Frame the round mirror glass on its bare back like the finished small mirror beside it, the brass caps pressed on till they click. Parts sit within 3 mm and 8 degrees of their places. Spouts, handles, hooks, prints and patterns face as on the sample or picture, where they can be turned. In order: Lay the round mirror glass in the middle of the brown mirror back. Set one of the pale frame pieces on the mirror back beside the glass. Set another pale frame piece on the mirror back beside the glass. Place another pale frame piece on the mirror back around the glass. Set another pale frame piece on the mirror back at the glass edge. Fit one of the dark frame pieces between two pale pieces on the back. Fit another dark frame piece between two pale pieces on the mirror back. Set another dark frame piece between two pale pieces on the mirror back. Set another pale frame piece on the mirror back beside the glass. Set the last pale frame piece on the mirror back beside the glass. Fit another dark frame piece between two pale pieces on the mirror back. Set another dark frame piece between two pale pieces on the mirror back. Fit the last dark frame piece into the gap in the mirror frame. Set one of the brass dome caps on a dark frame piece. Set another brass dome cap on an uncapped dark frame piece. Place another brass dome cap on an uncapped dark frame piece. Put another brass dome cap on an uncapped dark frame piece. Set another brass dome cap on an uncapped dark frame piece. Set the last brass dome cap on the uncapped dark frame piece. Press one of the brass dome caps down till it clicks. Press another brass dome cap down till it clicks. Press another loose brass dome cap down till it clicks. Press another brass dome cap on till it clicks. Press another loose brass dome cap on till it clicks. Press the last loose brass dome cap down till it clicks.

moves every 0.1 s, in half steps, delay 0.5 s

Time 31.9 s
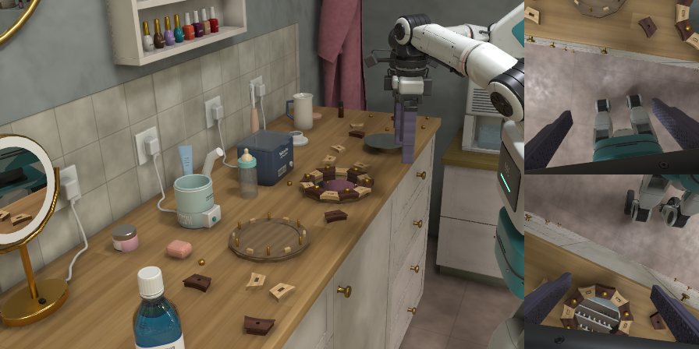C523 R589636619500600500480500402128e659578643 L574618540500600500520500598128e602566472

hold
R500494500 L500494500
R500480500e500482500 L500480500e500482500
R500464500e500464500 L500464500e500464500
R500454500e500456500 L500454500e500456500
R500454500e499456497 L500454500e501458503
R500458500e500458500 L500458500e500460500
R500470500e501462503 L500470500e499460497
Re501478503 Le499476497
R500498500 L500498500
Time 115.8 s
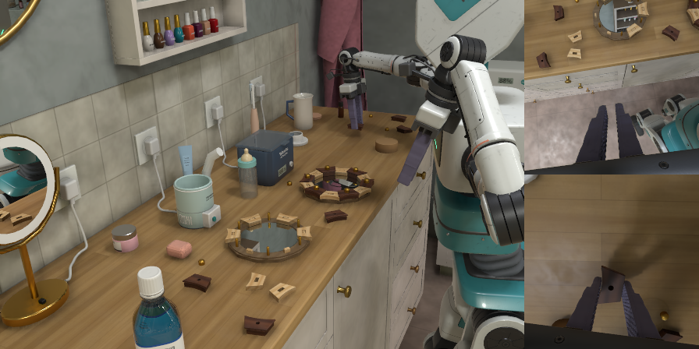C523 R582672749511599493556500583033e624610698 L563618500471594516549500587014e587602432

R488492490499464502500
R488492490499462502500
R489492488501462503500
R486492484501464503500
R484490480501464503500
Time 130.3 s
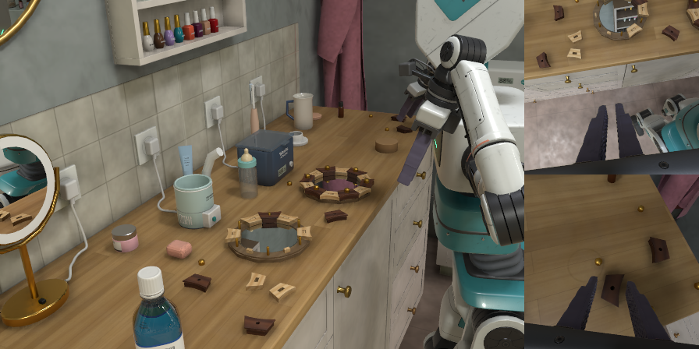C523 R628668757472585545582497557046e690642673 L563618500471594516549500587014e587602432

R500502500
R498514499e497512498
R498526499
R498536499
R500540500
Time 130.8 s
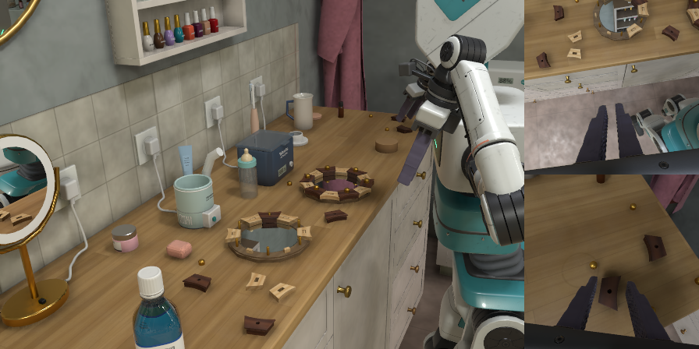C523 R628670759472585545585500553046e689642674 L563618500471594516549500587014e587602432

R500532500
R500522500
R500512500
hold
hold
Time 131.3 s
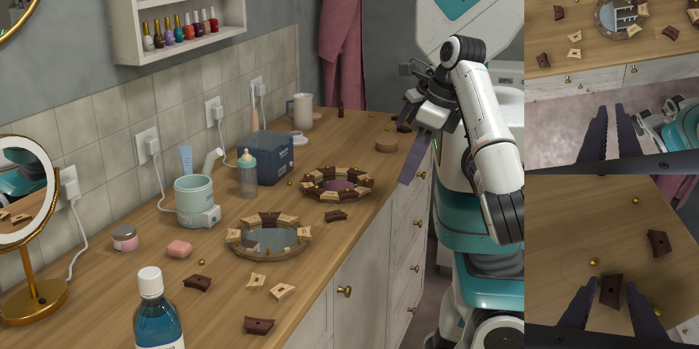C523 R627677759472585545585500553046e690645672 L563618500471594516549500587014e587602432

hold
R500500500500500500492
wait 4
R500500500500500500492
hold
R500500500500500500492
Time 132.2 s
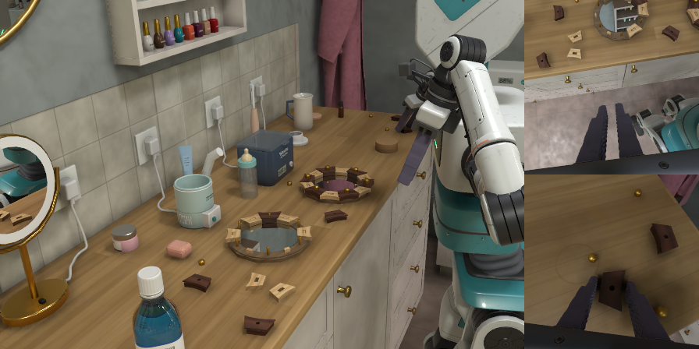C523 R628680759472585545585500553046e690646671 L563618500471594516549500587014e587602432

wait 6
R498488499
R498468496e495494508
R486454481498496499500e491490514
R466450460496488495500e492484516
R449456439496482491500e490480520
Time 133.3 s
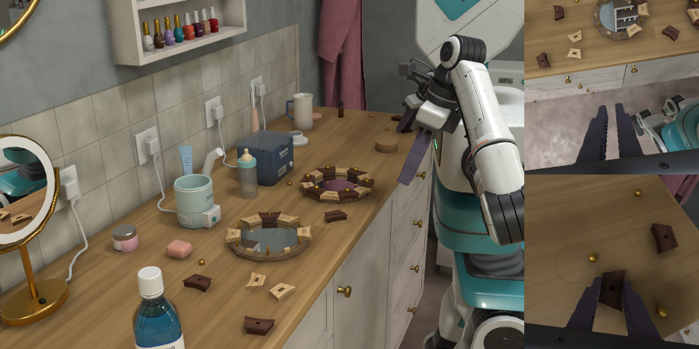C523 R628680759472585545585500553033e690646671 L563618500471594516549500587014e587602432

R438466425496480491500e488484519
R434476421495480492500e489484517
R436482422494480494500e485486519
R437490424495478497500e484488518
R437494424497474498500e486494515
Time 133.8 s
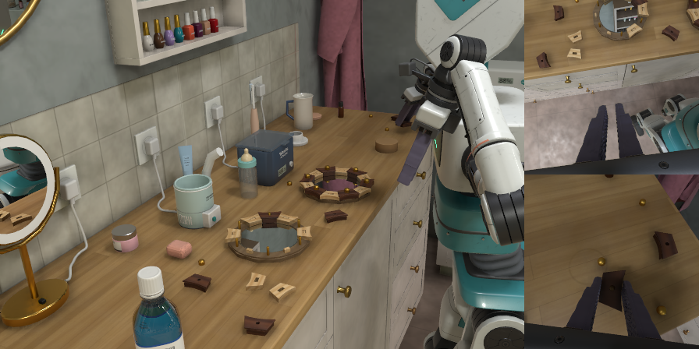C523 R622670753472586543582499558033e688642675 L563618500471594516549500587014e587602432

R433496422497470501500e487496513
R431498418497470501500e482492517
R429498417497472501500e477490521
R430496416497474501500e472486525
R429496415497474501500e467482529
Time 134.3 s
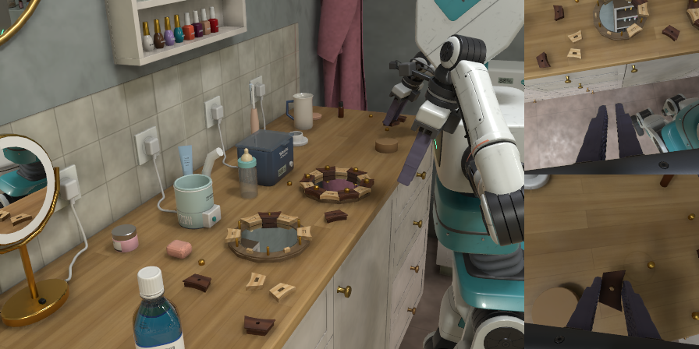C523 R605665731470589534569496573033e685639679 L563618500471594516549500587014e587602432

R429498415497474501500e464478531
R430496416497472501500e458474533
R430496416497472501500e448470533
R429496415497474501500e445464534
R430498416497474501500e437462531
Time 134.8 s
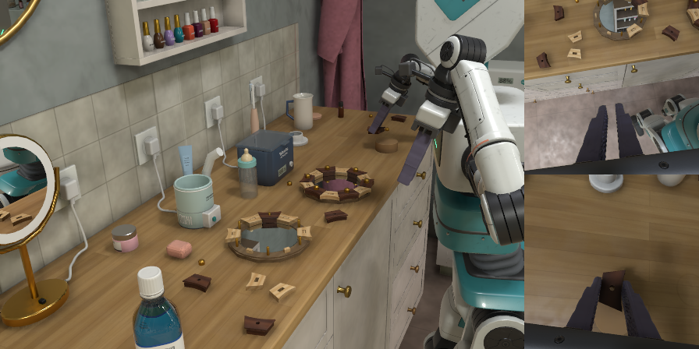C523 R586664709462589524547496588033e678636685 L563618500471594516549500587014e587602432

R430498416497472501500
R430496416496472502500
R431496414496474502500
R430496416499474502500
R430496416497472501500
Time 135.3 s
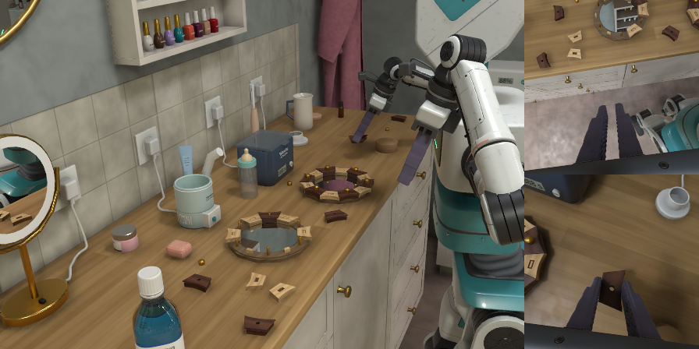C523 R569663687458590513526498596033e666628693 L563618500471594516549500587014e587602432

R432496417497472501500
R432496417499474502500e410458493
R433496415499474502500e408458484
R431494414497474501500e409468480
R433496415497474501500e410476474
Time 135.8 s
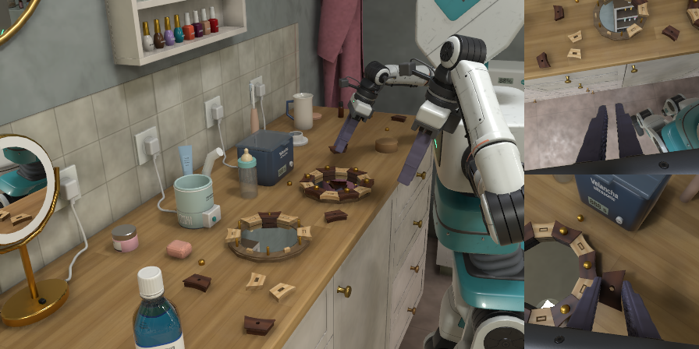C523 R550662664456590501501499600033e644616699 L563618500471594516549500587014e587602432

R432498417496474502500e414478467
R432496417496474502500e416482461
R432496417499472502500e414486453
R433496415499472502500
R433496415497474501500
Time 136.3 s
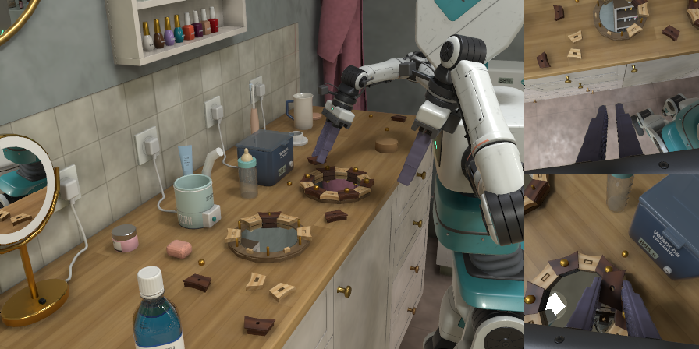C523 R531661640458590488476501597033e618605696 L563618500471594516549500587014e587602432

R434496418496474502500
R434496418496474502500
R434496418499472502500
R437498420498472503500
R442502428498476503500
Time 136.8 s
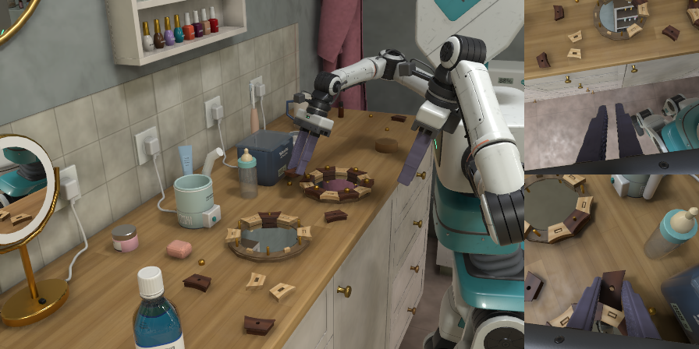C523 R513661617463590477452503588033e593600684 L563618500471594516549500587014e587602432

R442506430497478505500
R437510424497480508500
R435516423496480510500
R437518424497480512500
R449524442497484512500
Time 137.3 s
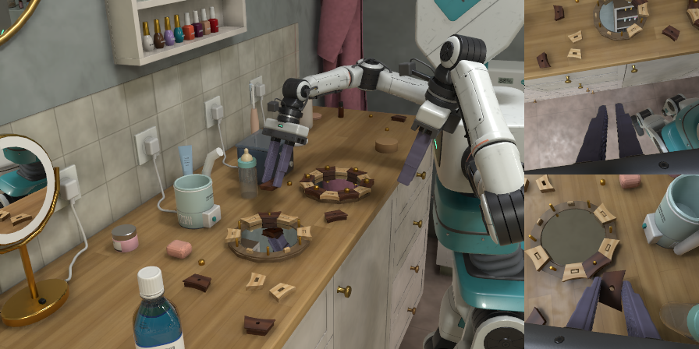C523 R494660592471589465429505570033e571604660 L563618500471594516549500587014e587602432

R469530466497492508500
R486526489
R494512498
R499502502500500500500
hold
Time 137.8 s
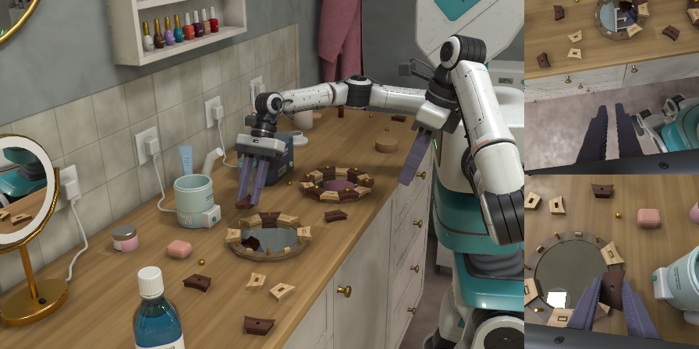C523 R479663573473586457417502556033e561611640 L563618500471594516549500587014e587602432

hold
R499508502
R499516502
R500520500
R500518500
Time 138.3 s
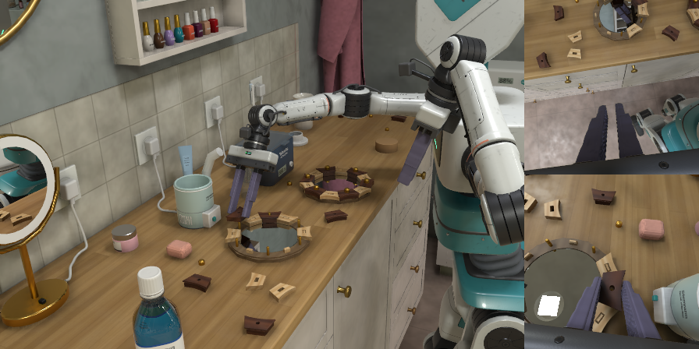C523 R474668568472585455415500553033e560614634 L563618500471594516549500587014e587602432

R500518500
R500520500
R500522500
R500518500
R500510500
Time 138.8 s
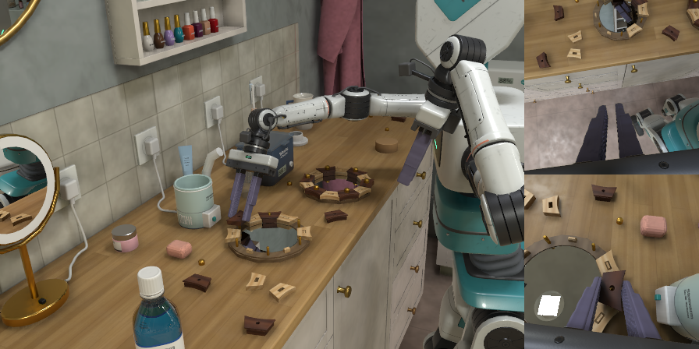C523 R474671568472585455415500553033e560616634 L563618500471594516549500587014e587602432

hold
hold
R502502501500500500513
hold
hold
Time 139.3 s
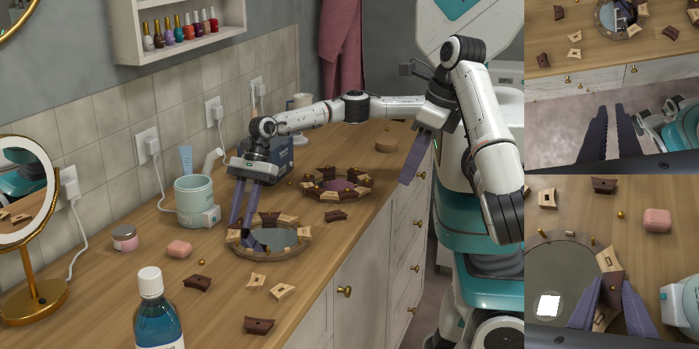C523 R474676568472585455415500553033e560619634 L563618500471594516549500587014e587602432

R500502500
hold
hold
hold
hold
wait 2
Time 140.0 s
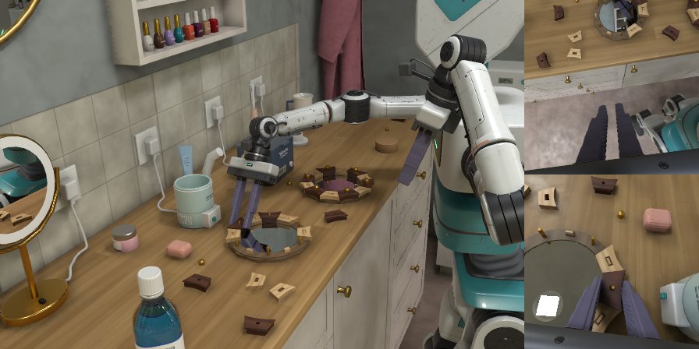C523 R474676568472585455415500553033e560619635 L563618500471594516549500587014e587602432

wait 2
R500488500
R500468500
R511454516501504498500
R530454545502512497500e518460566
R548464570505516496500e531456593
R558472584503518495500e539458598
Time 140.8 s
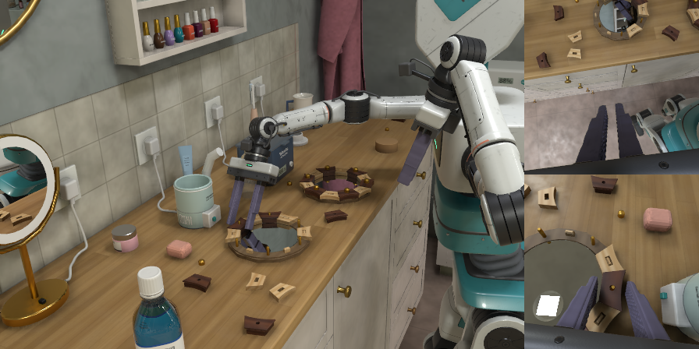C523 R474676568472585455415500553046e560619634 L563618500471594516549500587014e587602432

R561478586503518495500e545466593
R563478587503518495500
R563480587504518493500
R562480589504520493500
R562480589504520493500
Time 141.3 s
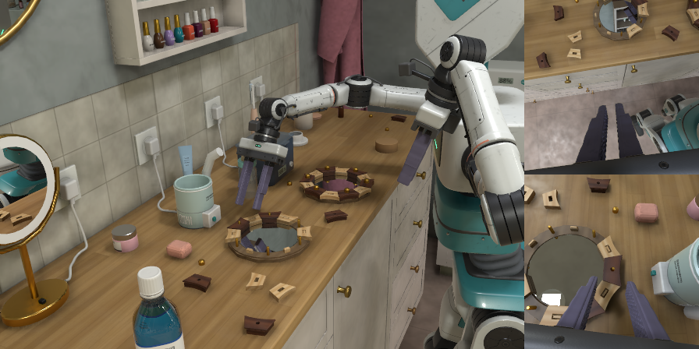C523 R482666579469586460420500560046e563610647 L563618500471594516549500587014e587602432

R562482589504518493500
R562484589504516493500
R564486590503516495500
R564488590503518495500
R562490589504518498500e580498546
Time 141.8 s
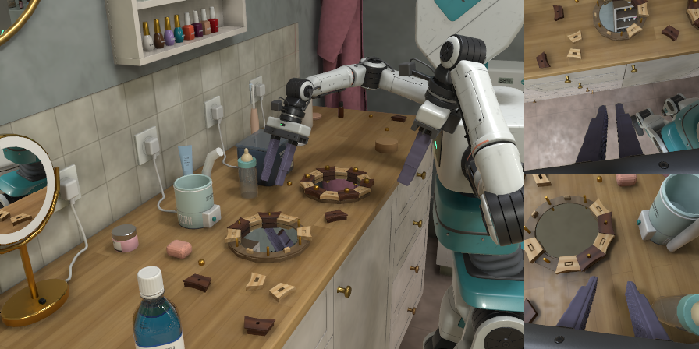C523 R499660603466588468433501574046e578603670 L563618500471594516549500587014e587602432

R562492589503520499500
R562494589503524499500
R561498591503524499500
R561500591503522502500
R562500589503520502500
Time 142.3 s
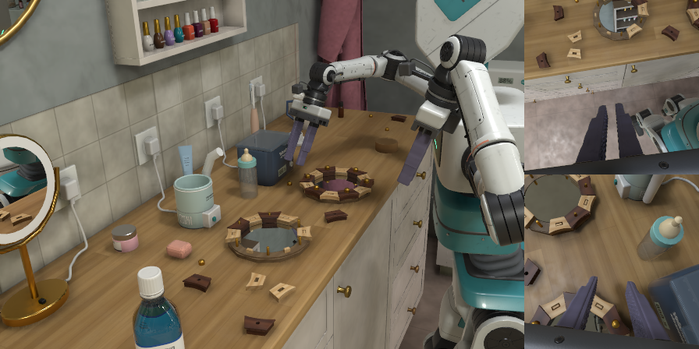C523 R517655630464591478447500585046e602601689 L563618500471594516549500587014e587602432

R564500590503520499500
R562502589503520499500
R562502589502520501500
R562500589502520501500
R562500589502520501500
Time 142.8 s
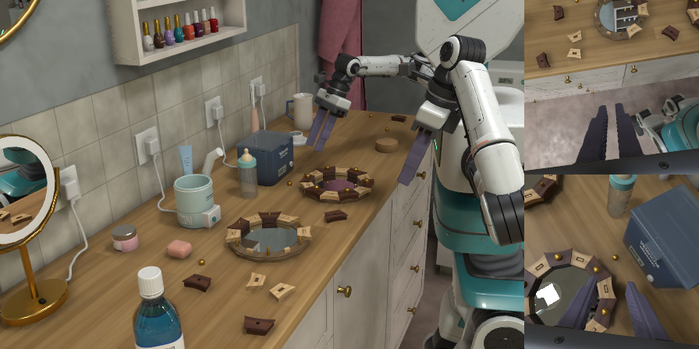C523 R533654652459590487465498594046e622606697 L563618500471594516549500587014e587602432

R562500589503520502500
R564502590504520500500
R562502589503522499500e557540481
R561500591502522501500e548540481
R562500589502520501500e543534480
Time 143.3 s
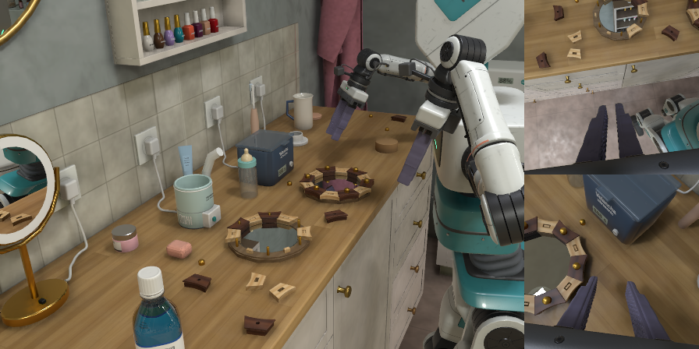C523 R551654679455589497485496599046e651619698 L563618500471594516549500587014e587602432

R564500590503520502500e543528477
R564502590503520502500e534524479
R564502590503522502500e532520480
R564504590502524501500e528518482
R564504590503526502500e521514485
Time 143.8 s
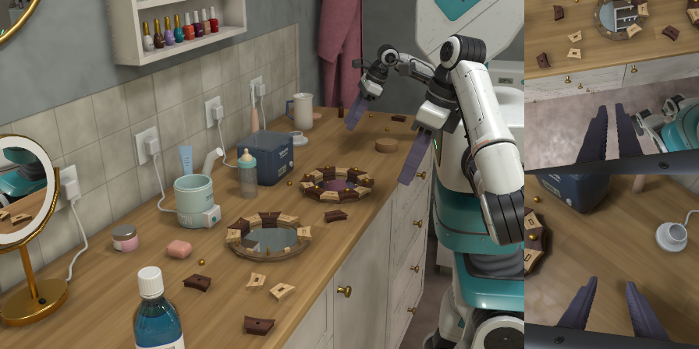C523 R569654704454588507505494600046e666629693 L563618500471594516549500587014e587602432

R562506589503524502500e519514486
R562510589502520504500e515510488
R562512589503516507500e515512488
R563514587503516507500e511512490
R561516586503516507500e507508493
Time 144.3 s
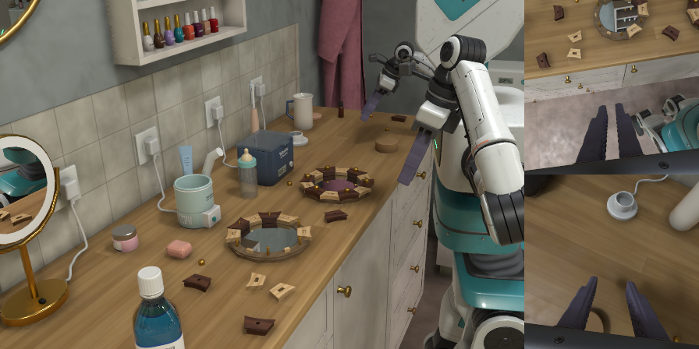C523 R584655726454587517523493597046e674634688 L563618500471594516549500587014e587602432

R560518588502518508500e503506495
R560522588502518508500e501502498
R560522588502518508500e496500502
R560522588502518508500e490500505
R560522588504520509500e483498513
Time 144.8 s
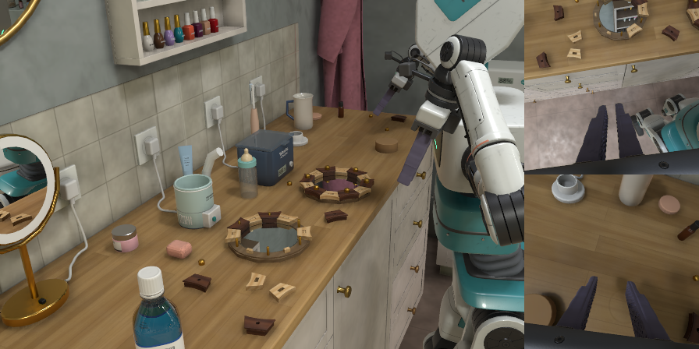C523 R602658751454585526540493591046e678637685 L563618500471594516549500587014e587602432

R560522585502520508500
R558520584503518507500
R548516573503516507500
R537512554502512504500
R520506532503508502500
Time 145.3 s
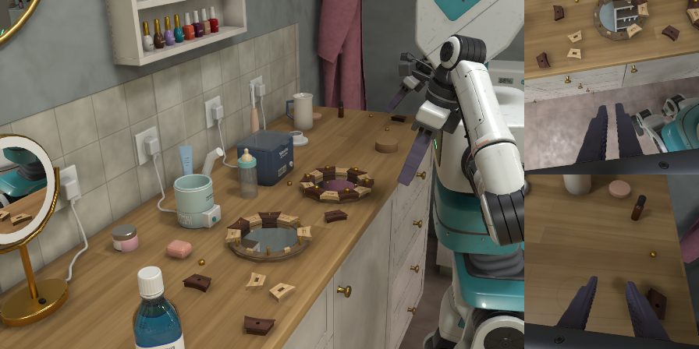C523 R618664775452580534555497584046e676638686 L563618500471594516549500587014e587602432

R508500514
hold
hold
hold
R497514501
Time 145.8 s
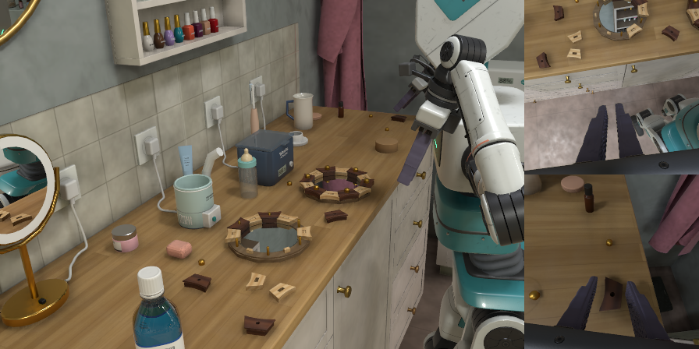C523 R632669793452577542566500575046e669632691 L563618500471594516549500587014e587602432

R497528501
R497536501
R497538501e497518498
R498532499499502502500
R500524500
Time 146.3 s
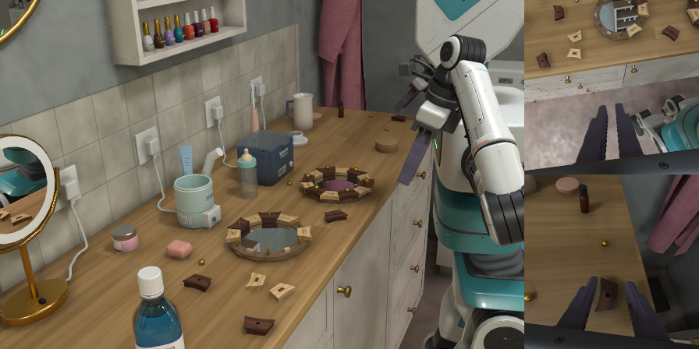C523 R632669794452577543567500575046e668632691 L563618500471594516549500587014e587602432

R500512500
hold
hold
hold
R500500500500500500492
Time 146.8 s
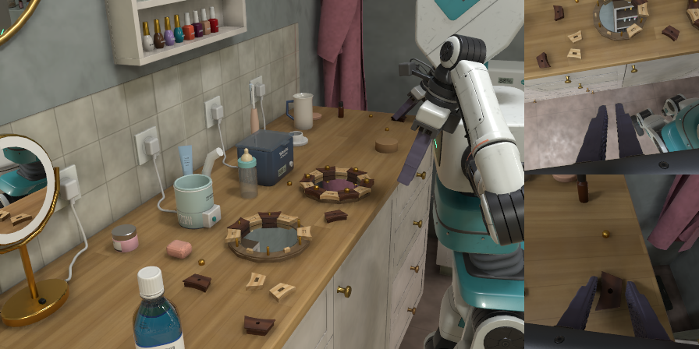C523 R632679794452576543567500574046e669636690 L563618500471594516549500587014e587602432

hold
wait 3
R500500500500500500492
hold
R500500500500500500492
hold
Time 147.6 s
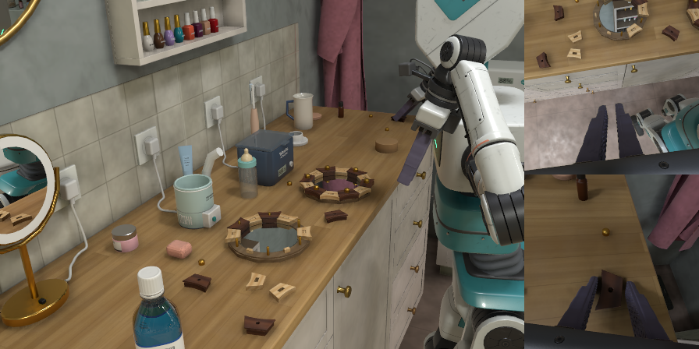C523 R631680794452576543567500574038e668636690 L563618500471594516549500587014e587602432

R500500500500500500492
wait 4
R499488497
R499466494
R494456480500494496500
R486460458502486489500
R479470432502482485500e537520476
R472480409502476482500
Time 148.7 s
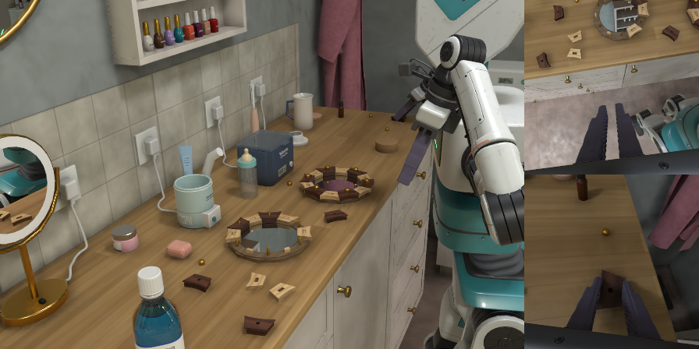C523 R631679794452576543567500574033e669636690 L563618500471594516549500587014e587602432

R468486397503472481500
R469488393501472479500e538512470
R468490394500472481500e528510475
R465490395500472481500e523504479
R464490397500474481500e519496486
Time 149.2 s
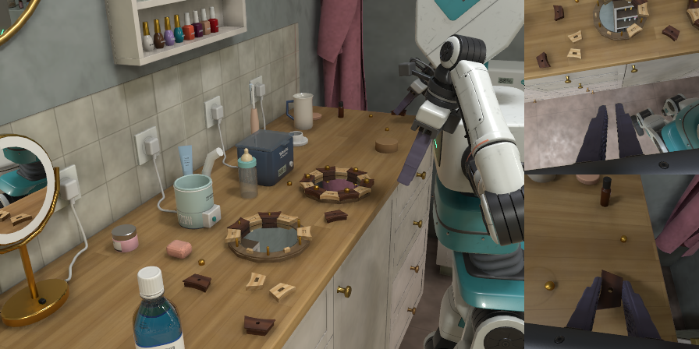C523 R627669780455580539557491582033e677638685 L563618500471595516549500587014e587602432

R461490397500476481500e513496491
R457490399499474483500e507494497
R456492406499474487500e498494503
R456492413495472490500e491492511
R458494421491468492500e489488514
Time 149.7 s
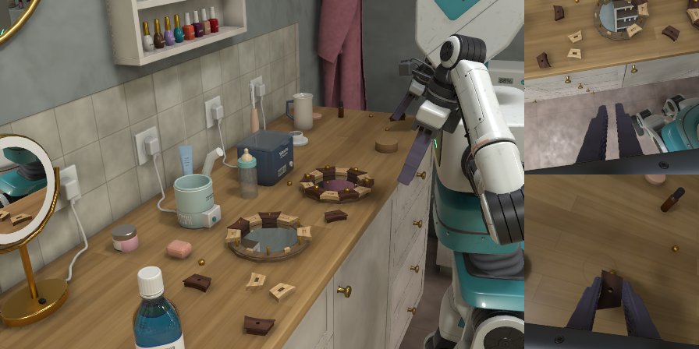C523 R619666754462587533535481592033e685640678 L563618500471594516549500587014e587602432

R457494423490464494500e484488518
R453494421490464494500e476488523
R448492417490464494500e471484527
R444492413490464494500e470480528
R442492409490464494500e460476534
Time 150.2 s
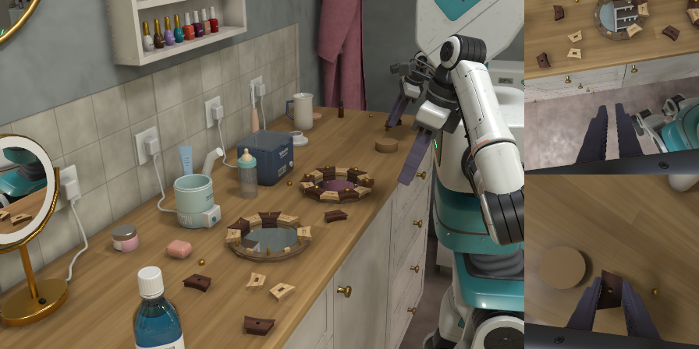C523 R608663729467591524509478597033e686639678 L563618500471594516549500587014e587602432

R442492409490464494500e454476535
R442492409490464494500e450474534
R442490409489464495500e444470533
R444490410489464495500e439466532
R444490410490464494500
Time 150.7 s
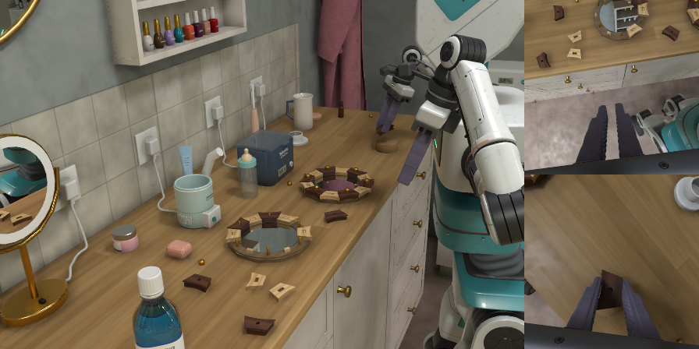C523 R594662706469595505475487596033e680635684 L563618500471594516549500587014e587602432

R444490410492464495500
R444490410490464496500
R445490411489464495500
R445490411490466494500
R444490413492466495500e404456503
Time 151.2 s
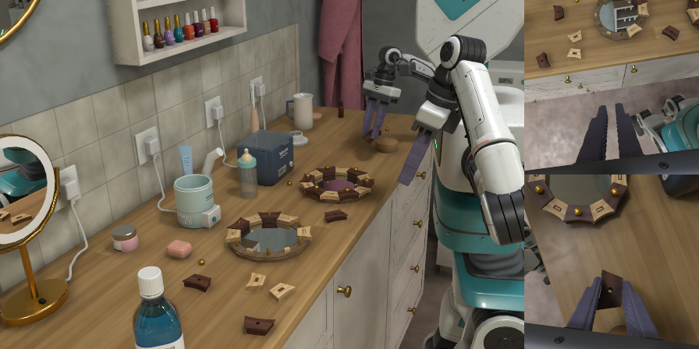C523 R579659681477596487443498582033e665626694 L563618500471594516549500587014e587602432

R444490413490464496500e402458495
R448490415489464495500e401466487
R453494418490466494500e400472479
R456496424492466495500e406478473
R460498429490464496500e413482469
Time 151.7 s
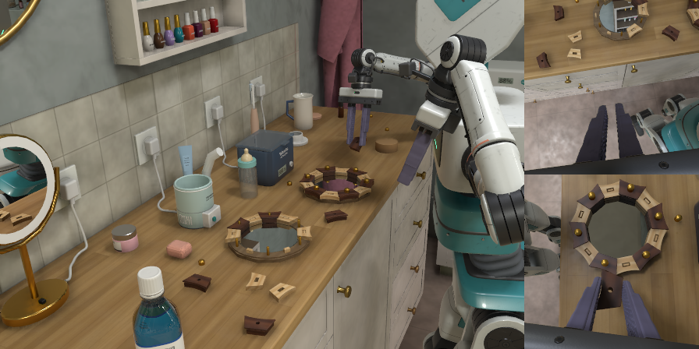C523 R564656656490596473419508558033e641615699 L563618500471594516549500587014e587602432

R459500427489468498500
R453502421488472500500
R449504413486476503500
R447508407484476506500
R447512405485476509500e427506447
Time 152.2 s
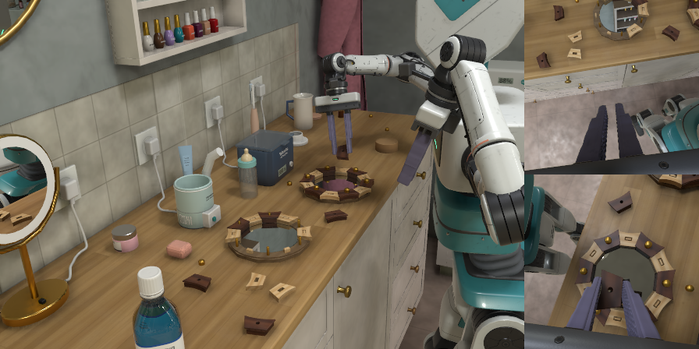C523 R550655633507593464405517527033e613605695 L563618500471594516549500587014e587602432

R448514403483474508500
R449516404483474508500
R451518405483474508500
R451520405483472508500
R451520405481472507500
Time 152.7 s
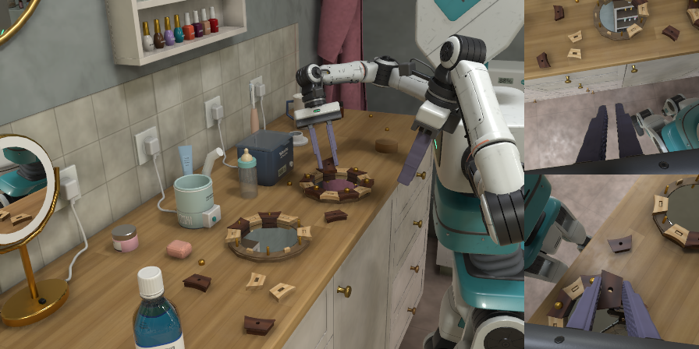C523 R537656610516588456402517498033e590605683 L563618500471594516549500587014e587602432

R452520411481472507500
R455518417483474508500
R467520436487480509500
R480526461494490506500
R491526485
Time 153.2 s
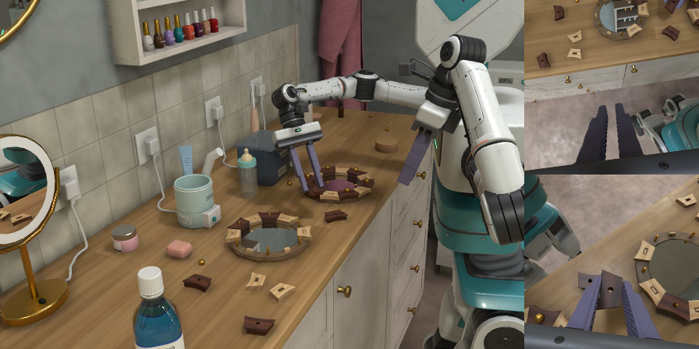C523 R524661583524582448405509470033e571611663 L563618500471594516549500587014e587602432

R495514497
hold
hold
hold
R499506502
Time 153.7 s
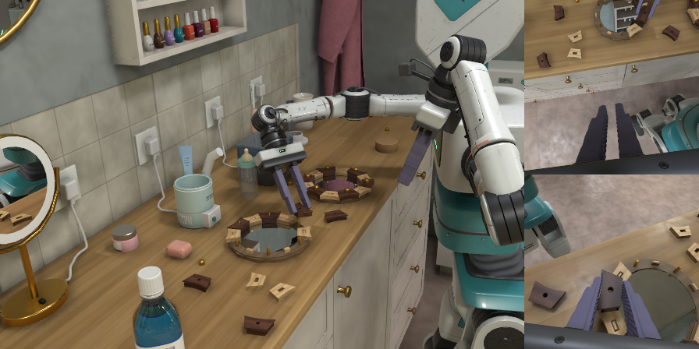C523 R515667566530577443412500453033e561618641 L563618500471594516549500587014e587602432

R497514501498500499500
R498520499
R500518500
R500518500
R500520500
R500522500
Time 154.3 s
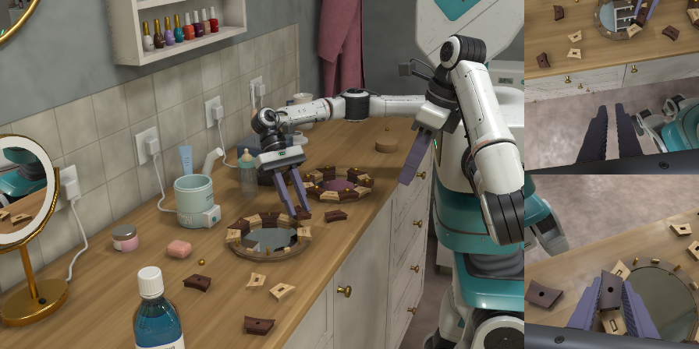C523 R515669566530577443412500453033e561620640 L563618500471594516549500587014e587602432

R500518500
R500510500
hold
hold
R500504500500500500514 L492516516502496497533
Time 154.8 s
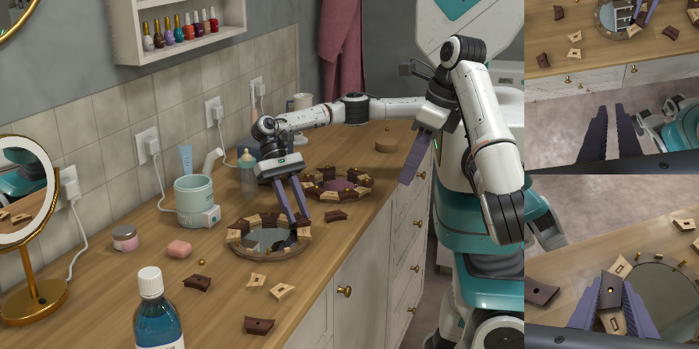C523 R515674566530576443412500453033e561623639 L563618500471594516549500587014e587602432

L485532535504488493500
L476548556506480490500
R500500500 L466562568510476488500
R500478500 L453568567511472486500
R504456505e501468513 L442564558511470486500
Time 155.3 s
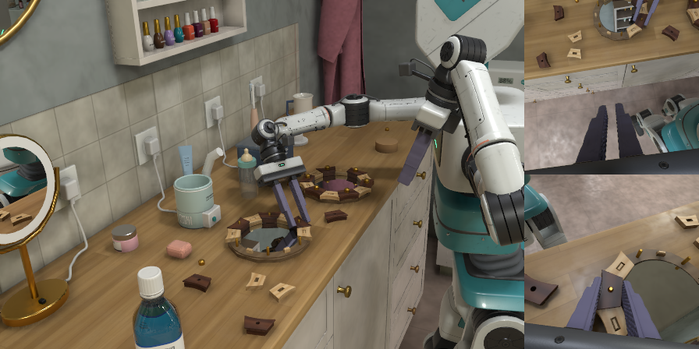C523 R515676566530576443412500453033e561623640 L563619501472595516548499588014e586602432

R523450527e514468549 L432554540511468490500
R547452553 L425542521509464494500
R560460569 L420532504505462496500
R565466577 L415524489502462497500
R567468578 L406518476501462498500
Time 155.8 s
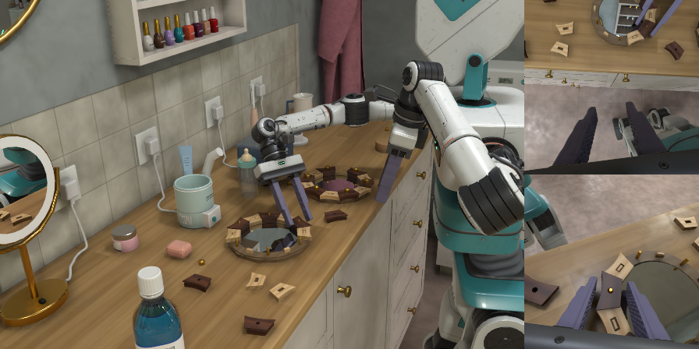C523 R515672566530576443412500453047e561620641 L552635517480596517525488596047e578598437

R569470577 L401514466503462499500e490500508
R569470577e562484575 L408518463501462498500
R569468577 L418522465501460498500
R568468576 L427532466499462497500
R564474571 L436540467495462497500
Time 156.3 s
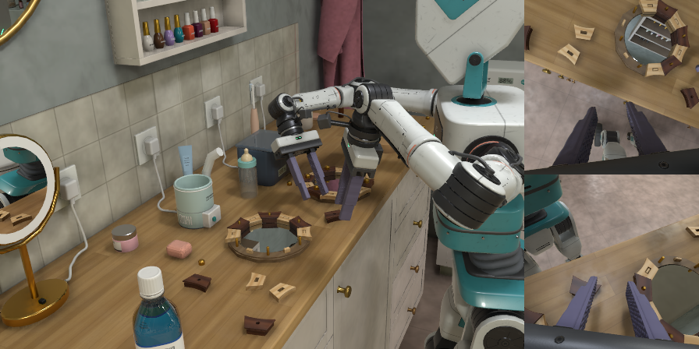C523 R528662582529577443411499454047e569616661 L532643518480597515494483598047e572598440

R549478557 L445552467490464494500
R534486540 L453562470489466491500
R516492520 L462568471489466491500
L474568474488468493500
R500500500501500498500 L483554482490474494500
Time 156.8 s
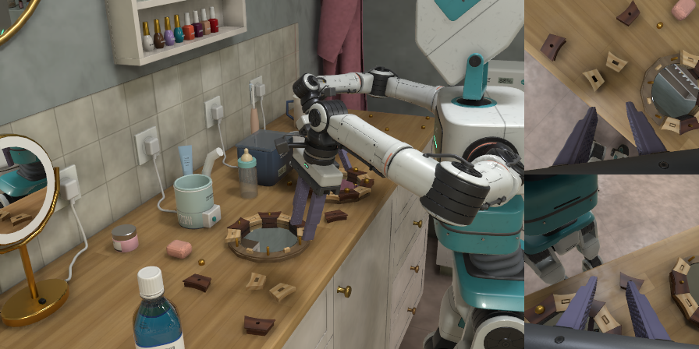C523 R547654603529577443411499454047e587614681 L510650509480598508459484590047e567598443

L490536489493482496500
L496518495497492498500
hold
hold
hold
